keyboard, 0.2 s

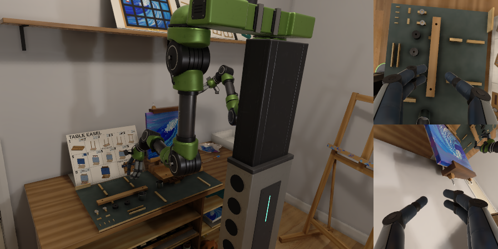R 84 287 1664, -81 58 -9, -12 -31 -94, 30, tips 0 -25 146, 12 23 146, -12 23 146. L -251 648 1174, -26 94 -22, -60 2 80, 36, tips 0 27 146, 12 -26 147, -12 -26 147. Base. Camera 773, 2 29 96, 100 -6 0

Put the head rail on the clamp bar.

L> a12 f21 s16
